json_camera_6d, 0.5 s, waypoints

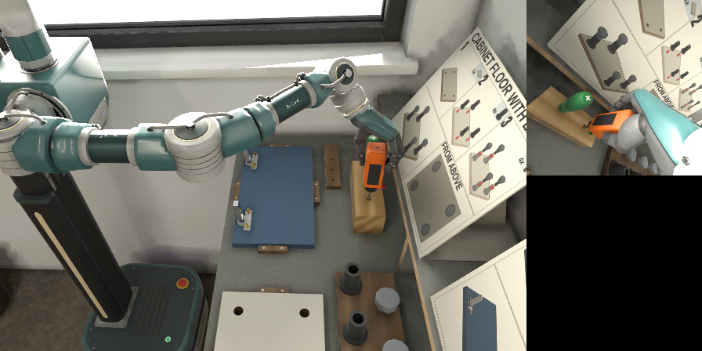R 253 -32 954, 2 87 50, 99 5 -12, 36, tips 17 21 124, 21 72 125, 4 71 125, -12 70 122, -28 68 110. Base. Camera 851, -6 -71 -70
{"arm": {"position": [0.253, -0.032, 0.954], "rotation": [0.124, -0.497, 0.859, 0.992, 0.047, -0.115], "gripper": 0.036, "thumb": [0.017, 0.021, 0.124], "index": [0.021, 0.072, 0.125], "middle": [0.004, 0.071, 0.125], "ring": [-0.012, 0.070, 0.122], "little": [-0.028, 0.068, 0.110]}, "base": [0.000, 0.000, 0.000]}

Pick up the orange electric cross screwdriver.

{"arm": {"position": [0.245, -0.077, 0.910], "rotation": [0.107, -0.499, 0.860, 0.994, 0.036, -0.102], "gripper": 0.021, "thumb": [0.017, 0.060, 0.109], "index": [0.020, 0.048, 0.118], "middle": [0.005, 0.060, 0.121], "ring": [-0.012, 0.063, 0.120], "little": [-0.028, 0.068, 0.110]}, "base": [0.000, 0.000, 0.000]}
